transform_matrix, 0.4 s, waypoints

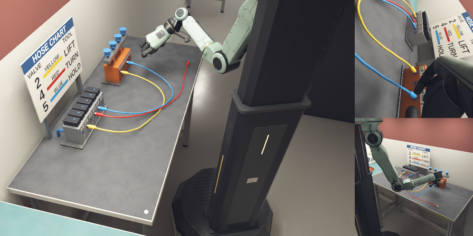R 493 370 98, 32 46 -83, -69 72 13, 15, tips 23 32 128, 23 80 131, 8 53 88, -13 49 78. Base. Camera -889 510 976, 71 -16 -69, -18 -98 5
matrix: -0.654 -0.686 0.319 0.493 -0.529 0.716 0.456 0.370 -0.541 0.129 -0.831 0.098; gripper: 0.015; thumb: 0.023 0.032 0.128; index: 0.023 0.080 0.131; middle: 0.008 0.053 0.088; ring: -0.013 0.049 0.078
base: 0.000 0.000 0.000

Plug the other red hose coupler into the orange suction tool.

matrix: -0.819 -0.331 0.468 0.508 -0.234 0.938 0.254 0.290 -0.524 0.099 -0.846 0.089; index: 0.023 0.081 0.131; middle: 0.008 0.053 0.090; ring: -0.013 0.049 0.080
